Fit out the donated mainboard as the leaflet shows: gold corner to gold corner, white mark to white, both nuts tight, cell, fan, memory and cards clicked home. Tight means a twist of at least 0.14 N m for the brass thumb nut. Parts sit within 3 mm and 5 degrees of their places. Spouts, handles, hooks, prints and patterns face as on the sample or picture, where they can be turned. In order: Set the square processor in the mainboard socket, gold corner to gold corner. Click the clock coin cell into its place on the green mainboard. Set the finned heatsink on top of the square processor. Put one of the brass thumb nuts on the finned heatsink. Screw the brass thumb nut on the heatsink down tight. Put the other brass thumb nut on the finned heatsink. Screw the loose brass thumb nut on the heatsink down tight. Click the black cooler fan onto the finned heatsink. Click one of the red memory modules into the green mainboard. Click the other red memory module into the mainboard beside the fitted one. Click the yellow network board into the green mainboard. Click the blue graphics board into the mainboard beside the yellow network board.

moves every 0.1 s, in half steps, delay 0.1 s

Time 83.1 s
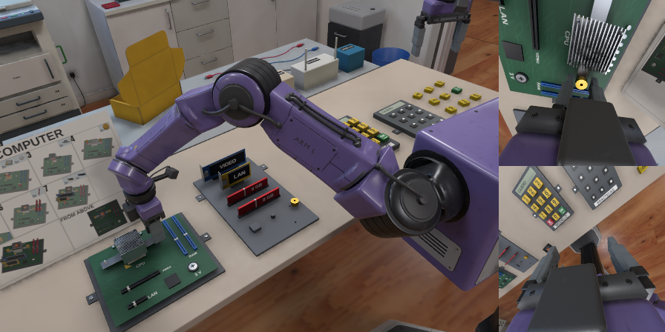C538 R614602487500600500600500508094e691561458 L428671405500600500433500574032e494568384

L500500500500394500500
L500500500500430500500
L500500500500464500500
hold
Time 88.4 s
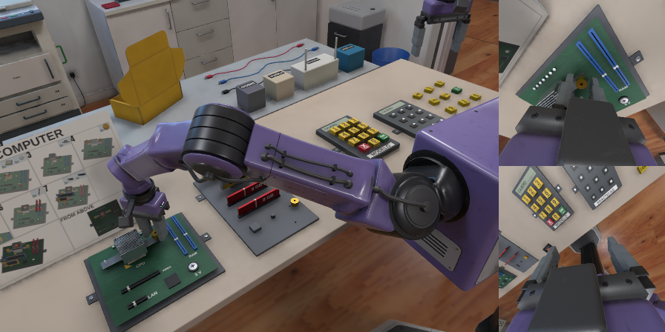C538 R614602487500600500600500508094e691560458 L428671405501600500597499478032e484573358

L500500500500370500500e516482539
L500500500500370500500
L500500500500370500500
L500500500500370500500
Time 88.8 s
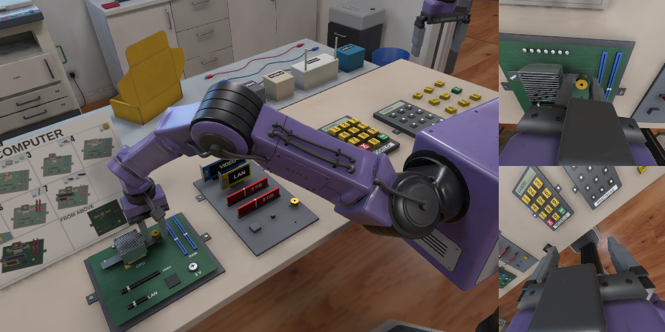C538 R614602487500600500600500508094e691561458 L428671405501600500585499553032e486570366

L500498500500370500500
L502500499499370498500
L500500500499370498500
L499500498499370498500
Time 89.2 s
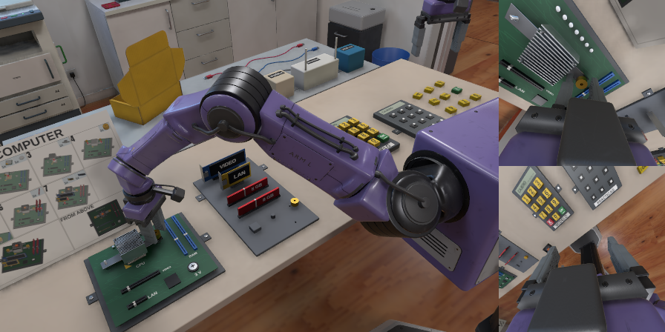C538 R614602487500600500600500508094e691561458 L429671405501600501533499594032e490568374

L500498500498370501500
L500500500498370501500
L500500500498370501500
L500500500500370500500
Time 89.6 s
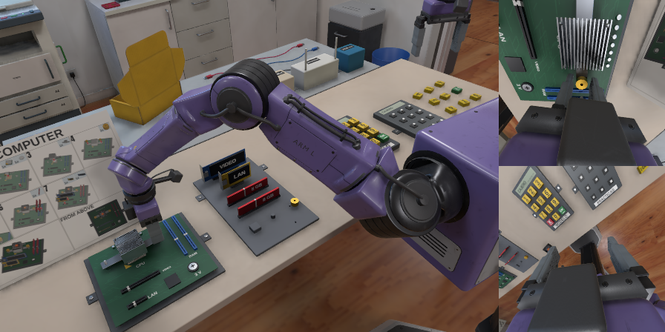C538 R614602487500600500600500508094e691561458 L429671405500600500449500586032e493568382

L500500500500378500500
L500500500500394500500
L500500500500430500500
L500498500500464500500
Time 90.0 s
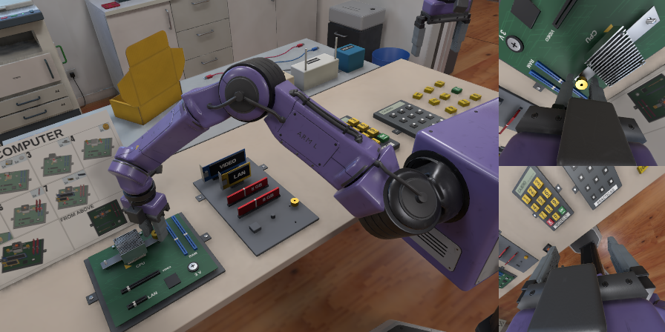C538 R614602487500600500600500508094e691561458 L428671405500600500406500533032e496569389

hold
hold
hold
L500500500500500500480
hold
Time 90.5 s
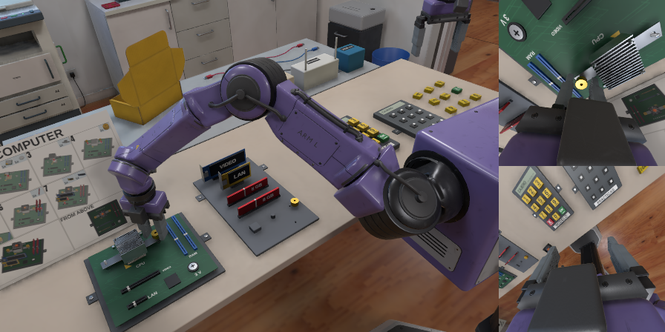C538 R614602487500600500600500508094e691561458 L428671405500600500403500524032e496569390

hold
hold
L500500500500506500500
L500500500500534500500
L500500500500568500500
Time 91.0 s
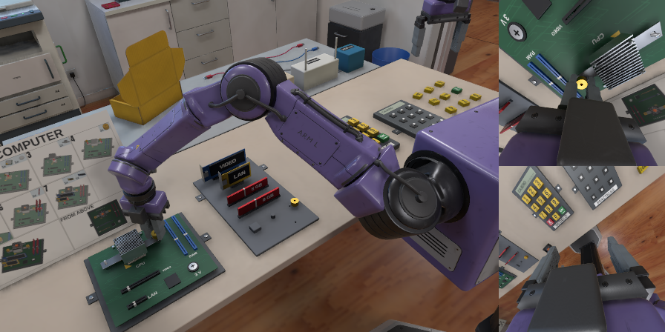C538 R614602487500600500600500508094e691561458 L428671405500600500403500524021e496569390

L500500500500600500500
L500500500502618499500
L500500500502626499500
L500500500502630499500
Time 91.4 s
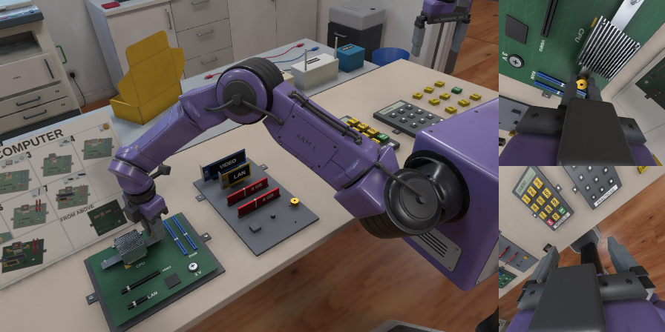C538 R614602487500600500600500508094e691561458 L428671405500600500426500568021e495568386

L500500500502630499500
L500500500502630499500
L502500499502630499500
L502500499502632499500
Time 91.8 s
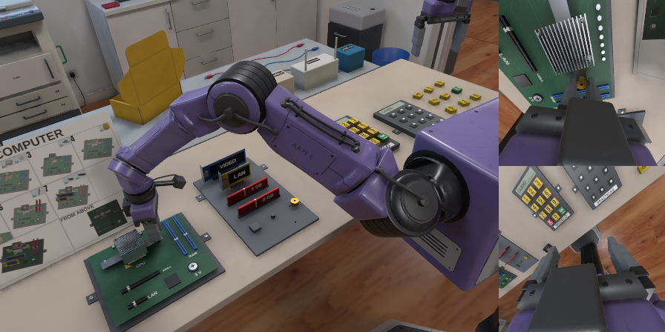C538 R614602487500600500600500508094e691561458 L428671405500600500495500600021e492568379

L502500499502632499500
L502500499502630499500
L502500499502630499500e478514444
L502500499502630499500
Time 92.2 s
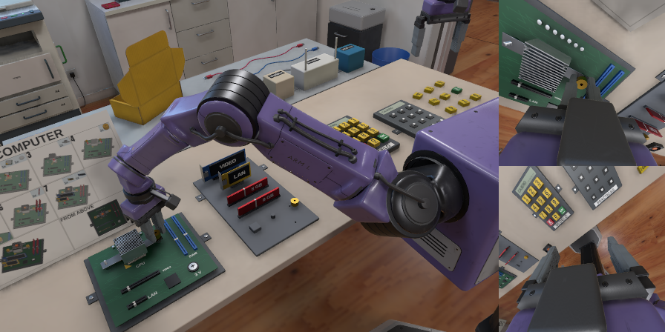C538 R614602487500600500600500508094e691561458 L428671405500600500567500575021e489568371

L501500498502630499500
L501500498501630498500
L501500498501630498500
L499500498501630498500
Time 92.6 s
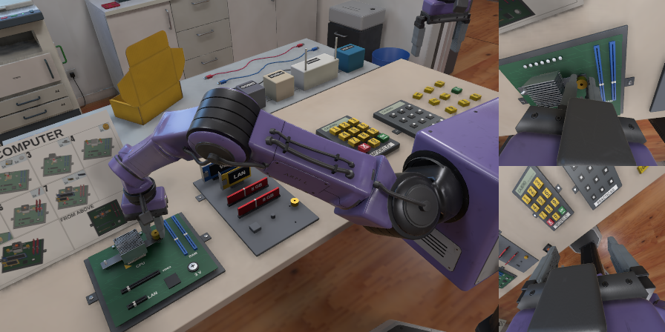C538 R614602487500600500600500508094e691561458 L428671405500600500600500506021e485571362

L499500498501630498500
L499500498500632500500
L499500498500632500500
L500500500500632500500e486536458
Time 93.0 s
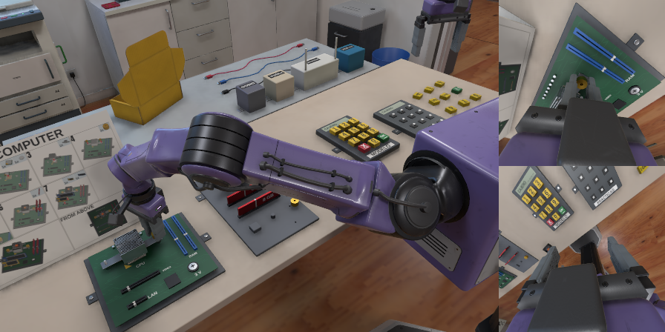C538 R614602487500600500600500508094e691561458 L428671405501600500576499435021e482575355

L502500499500622500500
L502500499502608499500
L502500499502574499500
L502500499500540500500
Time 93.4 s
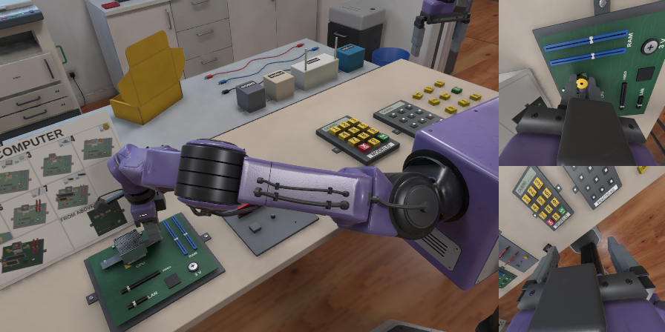C538 R614602487500600500600500508094e691560458 L428671405500600500515500401021e480581349

hold
hold
hold
L501500498500500500490
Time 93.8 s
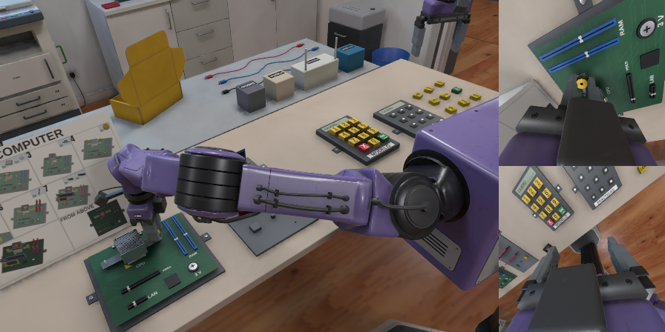C538 R614602487500600500600500508094e691560458 L428671405500600500497500400020e480582348

hold
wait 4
L502500499500514500500
L502500499500528500500
L502500499500538500500
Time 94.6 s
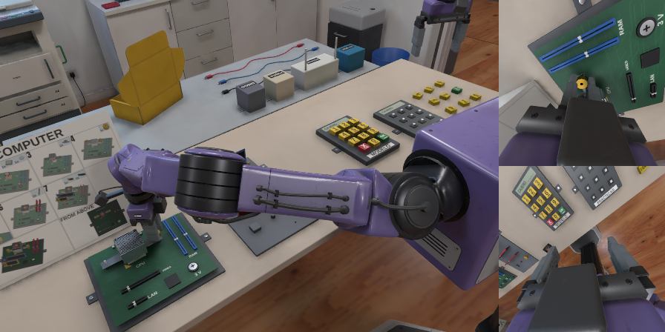C538 R614602487500600500600500508094e691560458 L428671405500600500494500400020e480582348

L501500498500540500500
L499500498500530500500
hold
hold
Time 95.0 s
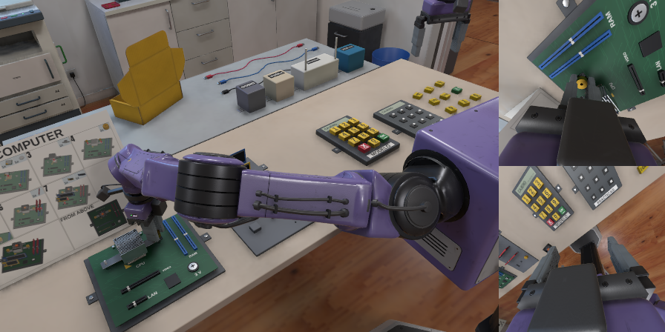C538 R614602487500600500600500508094e691560458 L428671405500600500475500403020e480584346

hold
hold
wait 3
L499500498500502500512
hold
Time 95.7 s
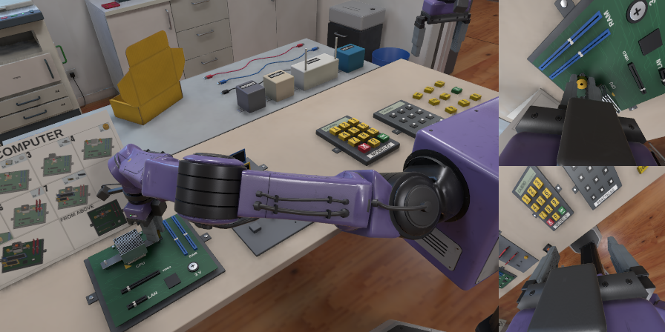C538 R614602487500600500600500508094e691560458 L428671405500600500474500403020e480584346

hold
hold
hold
hold
hold
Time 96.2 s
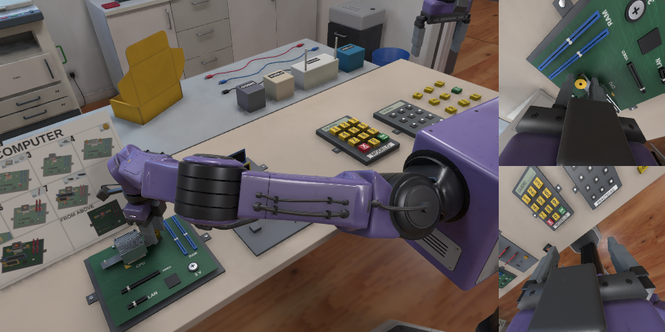C538 R614602487500600500600500508094e691560458 L428671404500600500473500404032e480584346

L500496500
L502490499
L502472501
L507456502500498500500
L521446507500494500500
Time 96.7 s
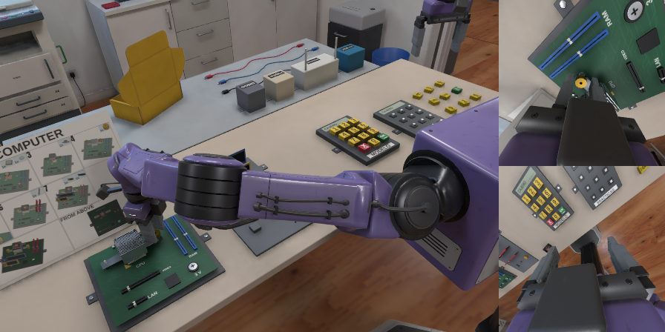C538 R614602487500600500600500508094e691560458 L429670404500600500473500404032e480583346

L541448511500486500500e513474480
L571466521500476500500
L596484530500468500500
L614498536499462498500
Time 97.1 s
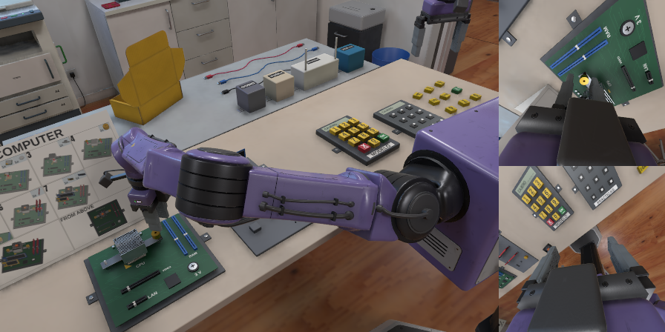C538 R614602487500600500600500508094e691560458 L434661406500600501480501402032e482579343

L624506539499458498508
L628510540499458498500e525446522
L632512539499456498500e526448532
L632510539499456498500e528448540
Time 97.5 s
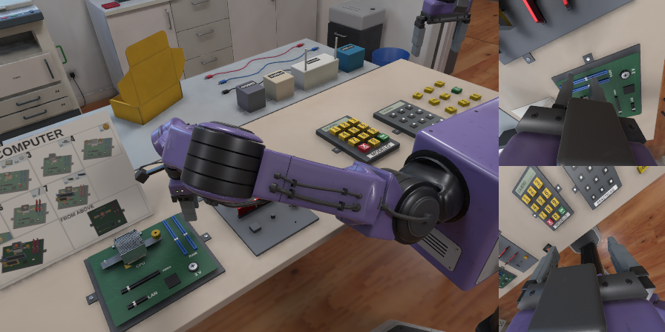C538 R614602487500600500600500508094e691560458 L455662413500600500503500400032e486569344

L630510539500456500500e532446551
L631510541502458499500
L631512541502458499500
L633512543501456498500
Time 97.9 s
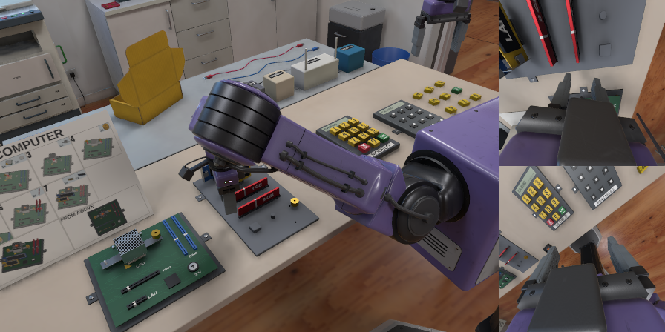C538 R614602487500600500600500508094e691560458 L477663419499600500529500404040e492560352

L631512541499456498500
L631516541499458498500
L624520539501460498500
L608526533501466498500e552484579
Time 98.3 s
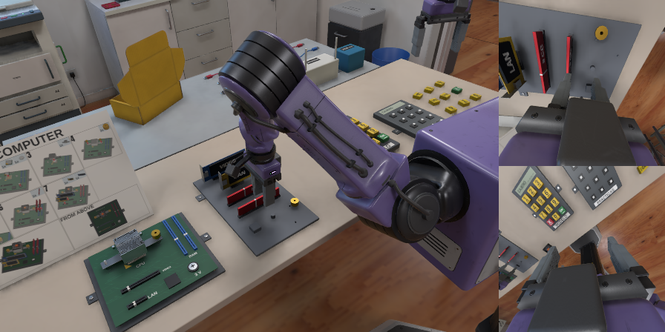C538 R614602487500600500600500508094e691560458 L499665426499600500553500415040e501551366

L587528527501472498500e543494569
L557526519501482498500e527500550
L532518511501490498500e515502531
Le506502513
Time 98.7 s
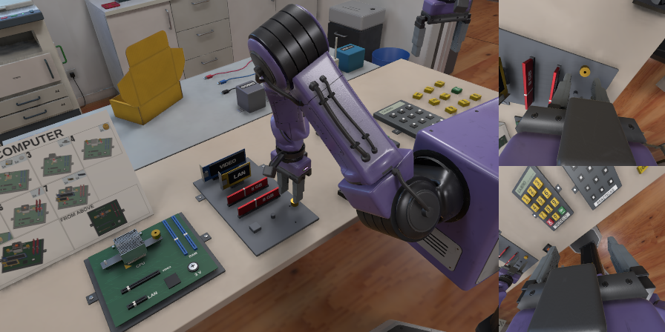C538 R614602487500600500600500508094e691560458 L515670431499600500567500426040e510549379

hold
L500500500500500500500
L500500500
hold
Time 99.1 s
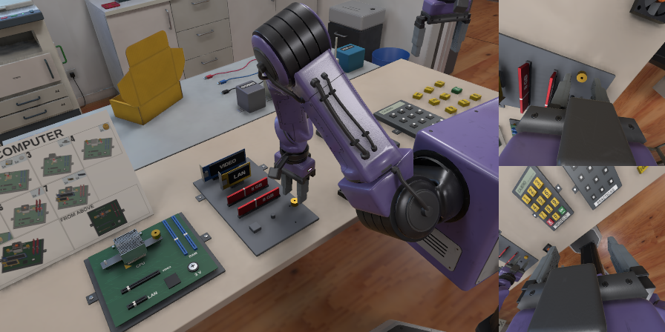C538 R614602487500600500600500508094e691560458 L516671431500600500569500427040e511549381

hold
hold
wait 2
L500502500500500500489
L500506500
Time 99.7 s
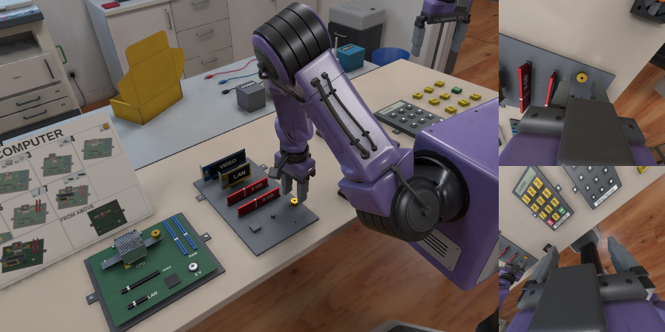C538 R614602487500600500600500508094e691560458 L516671432500600500569500427037e511549381

L500516500
L499526498
L500530500
L500526500
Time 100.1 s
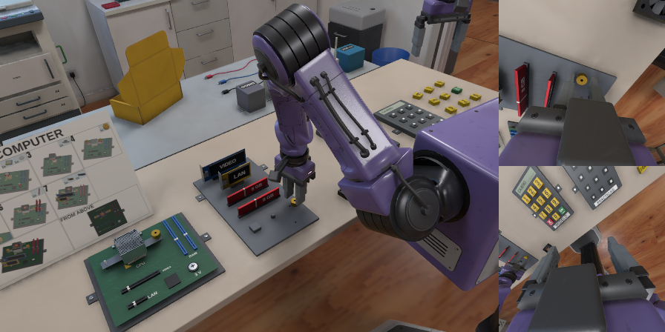C538 R614602487500600500600500508094e691560458 L516674431500600500569500427029e511550383

L500518500
L500510500
hold
hold
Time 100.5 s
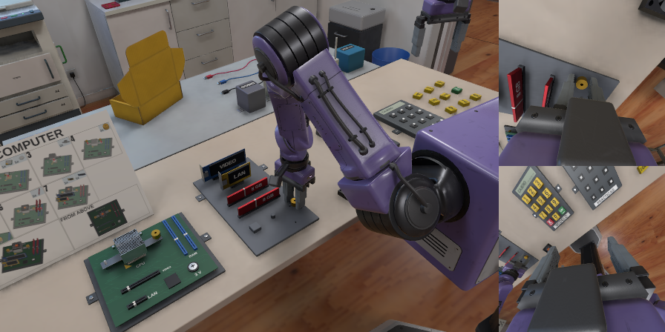C538 R614602487500600500600500508094e691560458 L516677431500600500569500427029e511552386

hold
L500500500500500500486
hold
hold
hold
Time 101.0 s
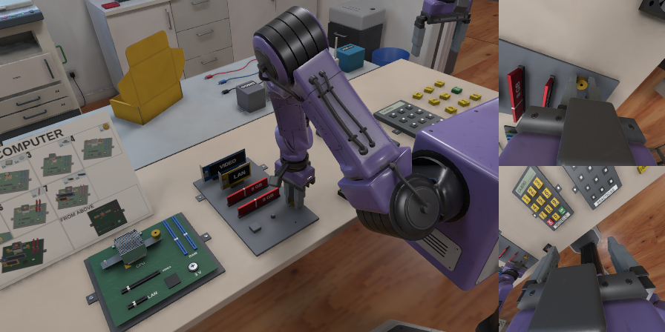C538 R614602487500600500600500508094e691560458 L516677431500600500569500427021e511552386

hold
L500500500500500500494
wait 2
L500498500
L499494498
L493480498500498500500
L483468492500494500500
L460456484500484500500
L434450473500474500500e479484427
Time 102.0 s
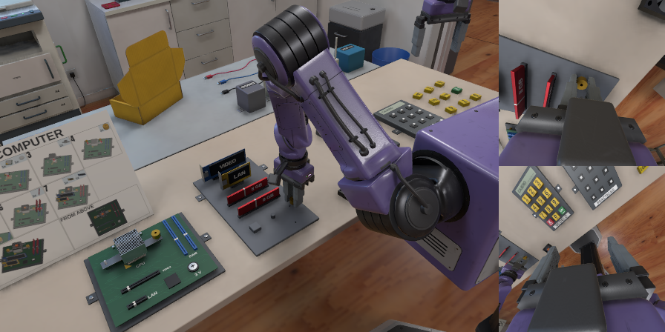C538 R614602487500600500600500508094e691560458 L515675431500600500569500428021e510551383

L408454462500462500500e473490420
L389464455500456500500
L380474452498452501500
L373480451498452501500
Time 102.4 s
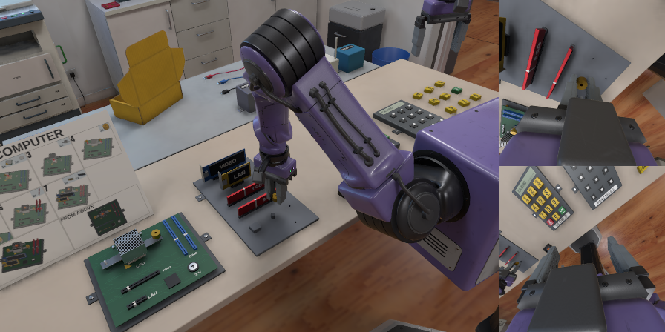C538 R614602487500600500600500508094e691560458 L502667426500600501582500443021e506548370

L373484449498450501500
L371484450499450502500
L371484450499450502500
L371484450499450502500
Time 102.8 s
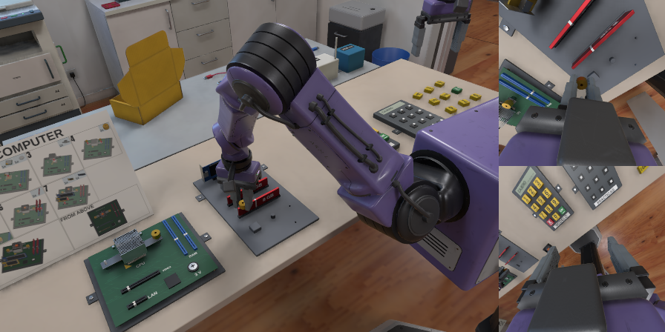C538 R614602487500600500600500508094e691561458 L480664418501600501595500469021e502550362

L373486449500450500500e474522474
L373486449500450500500e471526479
L373486449501450502500e471530486
L373486449499450502500e472530496
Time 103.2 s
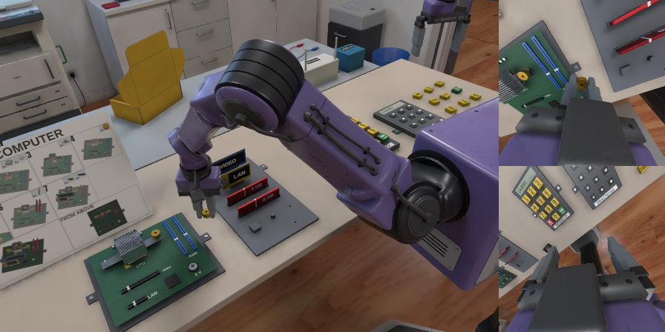C538 R614602487500600500600500508094e691561458 L461661410501600501600499494021e498553357

L373486449499450502500
L373486451499450502500
L373488451500450500500
L373492451500450500500
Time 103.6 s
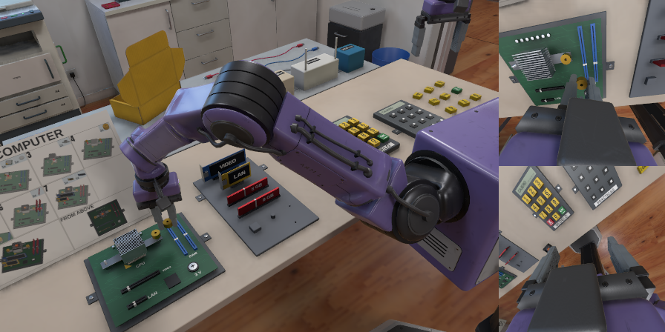C538 R614602487500600500600500508094e691561458 L436659400500600500596500527021e493559357

L373496451501452502500
L376502453499452502500
L390516457499458502500
L408530464501464502500
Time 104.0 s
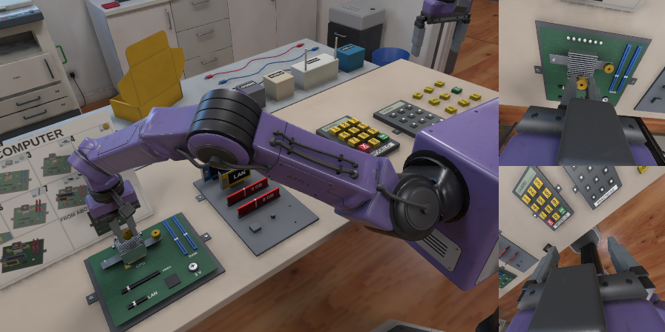C538 R614602487500600500600500508094e691561458 L415658392501600500584500554021e485570360

L437542477501476502500
L463546486501484502500
L484538494
L496524499
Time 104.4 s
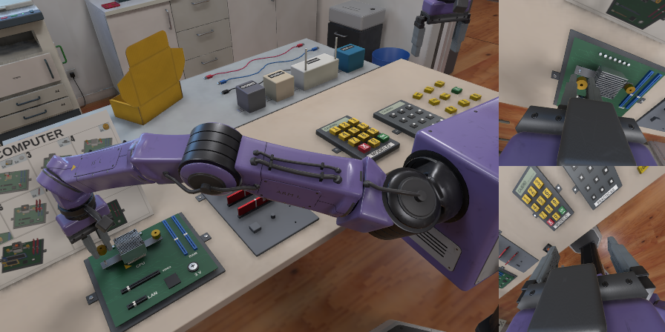C538 R614602487500600500600500508094e691561458 L402663387500600500574500567021e479585364

hold
L501504502
L500502500
hold
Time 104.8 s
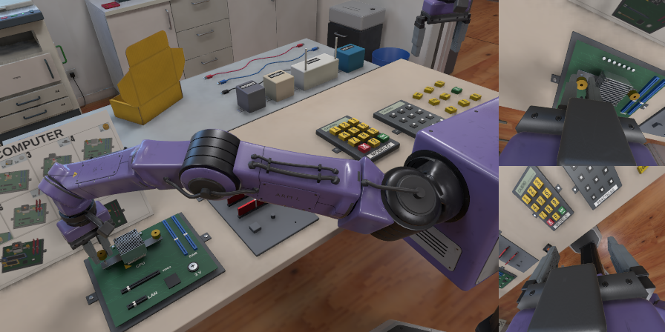C538 R614602487500600500600500508094e691561458 L401667387500600500573500569021e479588365

hold
hold
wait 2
L500502500
L500506500
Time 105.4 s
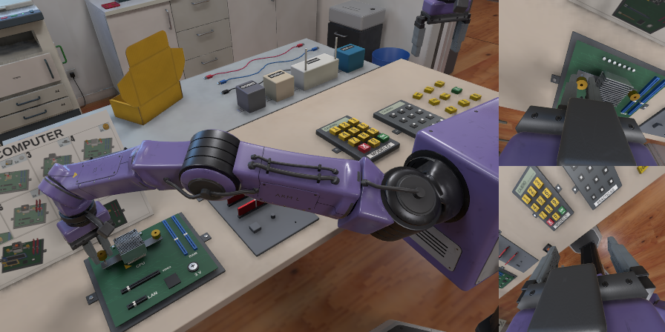C538 R614602487500600500600500508094e691561458 L401667387500600500573500569021e479588365

L500512500
L502518499
L502520499
L502516499
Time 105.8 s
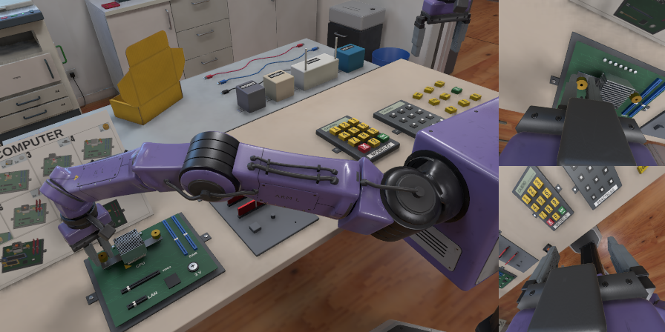C538 R614602487500600500600500508094e691561458 L401669387500600500573500569021e478589365

L500510500
hold
hold
hold
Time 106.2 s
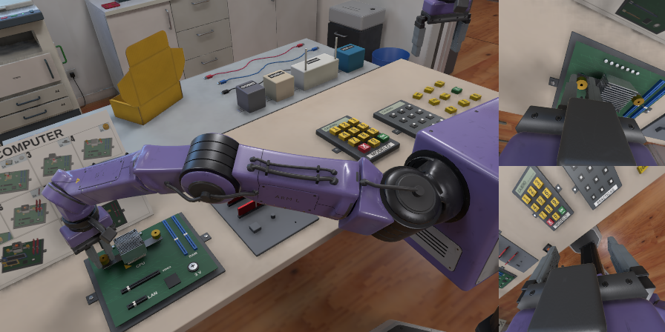C538 R614602487500600500600500508094e691560458 L401671387500600500573500569021e478590365

L501502502500534500500
L501502502500568500500
L501502502500602500500
L501502502500618500500
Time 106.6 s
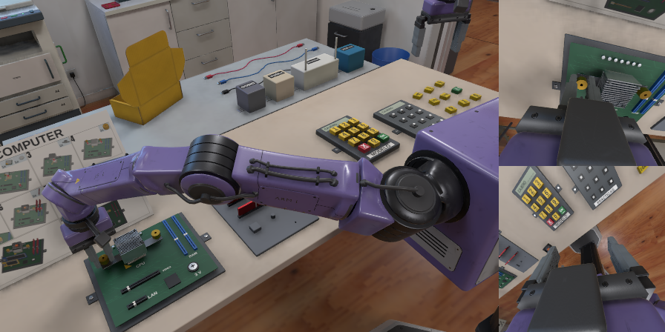C538 R614602487500600500600500508094e691561458 L401671387500600500586500550021e478590364

L500502500500626500500
L500502500500628500500
L500502500500628500500
L500502500500630500500
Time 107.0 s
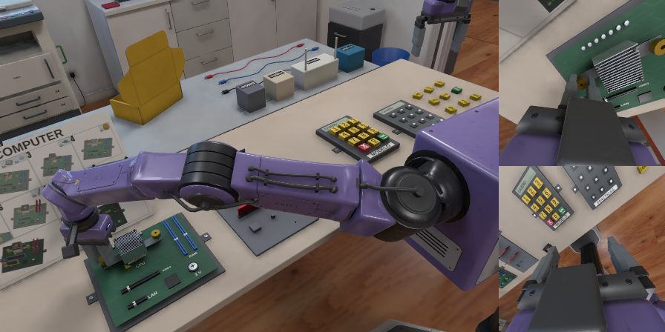C538 R614602487500600500600500508094e691561458 L401671387500600500598500480021e478591362

L501502502500630500500
L501502502500630500500
L501502502500630500500
L500502500500628500500
